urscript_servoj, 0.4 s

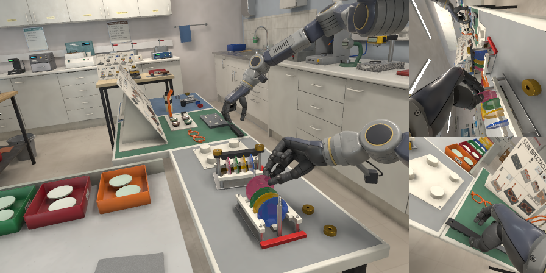R joints 103 88 -121 68 138 -35 -61, 334 -634 921, 0 0 -100, 100 -4 0, 38, tips 15 21 124, 23 74 125, 6 73 125, -10 40 66, -22 39 59. L joints 39 31 -104 102 -11 -33 -16, 445 -97 942, 82 -11 -56, 4 99 -14, 0, tips 15 -39 124, 24 -51 126, 6 -53 125, -11 -43 56, -22 -42 51. Torso joints 657. Base. Camera 712 428 1274, -21 -91 -35, -96 25 -8
servoj([1.7903, 1.5363, -2.1031, 1.1789, 2.4002, -0.6085, -1.0572]) # right
rq_move(155) # right
set_thumb([0.015, 0.021, 0.124]) # right
set_index([0.023, 0.074, 0.125]) # right
set_middle([0.006, 0.073, 0.125]) # right
set_ring([-0.010, 0.040, 0.066]) # right
set_little([-0.022, 0.039, 0.059]) # right
servoj([0.6726, 0.5459, -1.8206, 1.7784, -0.1934, -0.5737, -0.2828]) # left
rq_move(255) # left
set_thumb([0.015, -0.039, 0.124]) # left
set_index([0.024, -0.051, 0.126]) # left
set_middle([0.006, -0.053, 0.125]) # left
set_ring([-0.011, -0.043, 0.056]) # left
set_little([-0.022, -0.042, 0.051]) # left
set_torso([0.657])
set_base([0.000, 0.000, 0.0000])

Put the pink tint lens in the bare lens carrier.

set_thumb([0.015, 0.020, 0.124]) # right
set_ring([-0.010, 0.040, 0.067]) # right
set_little([-0.021, 0.039, 0.059]) # right
servoj([0.7106, 0.5203, -1.8519, 1.7294, -0.2267, -0.5017, -0.2745]) # left
set_thumb([0.016, -0.043, 0.123]) # left
set_index([0.023, -0.048, 0.125]) # left
set_middle([0.006, -0.051, 0.124]) # left
set_ring([-0.011, -0.042, 0.057]) # left
set_little([-0.022, -0.042, 0.052]) # left
